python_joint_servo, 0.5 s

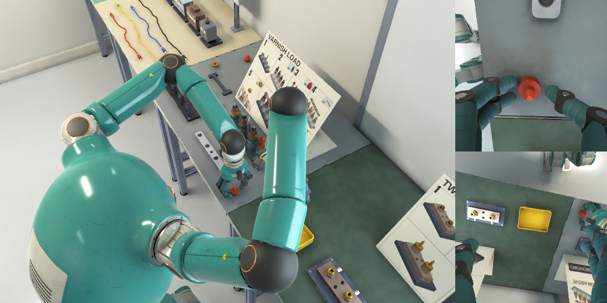R joints 36 136 24 107 -36 103 130, 328 -293 362, 0 0 -100, 0 100 0, 126, tips 0 -75 146, 12 74 147, -12 74 147. L joints 126 30 -95 105 -83 70 84, 389 -62 22, 1 0 -100, 96 -26 1, 35, tips 0 26 145, 12 -26 146, -12 -25 146. Torso joints 388. Base. Camera -135 -647 1144, 42 49 -76, 73 -68 -4
right.servo_j([0.637, 2.371, 0.427, 1.864, -0.633, 1.793, 2.270])
right.gripper.move(0.126)
right.move_thumb(0.000, -0.075, 0.146)
right.move_index(0.012, 0.074, 0.147)
right.move_middle(-0.012, 0.074, 0.147)
left.servo_j([2.207, 0.529, -1.652, 1.838, -1.442, 1.220, 1.469])
left.gripper.move(0.035)
left.move_thumb(0.000, 0.026, 0.145)
left.move_index(0.012, -0.026, 0.146)
left.move_middle(-0.012, -0.025, 0.146)
torso.move(0.388)
base.move(0.000, 0.000, 0.000)

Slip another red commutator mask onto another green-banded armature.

left.servo_j([2.199, 0.525, -1.658, 1.837, -1.453, 1.213, 1.473])
left.gripper.move(0.020)
left.move_thumb(0.000, 0.017, 0.144)
left.move_index(0.012, -0.017, 0.146)
left.move_middle(-0.012, -0.017, 0.145)
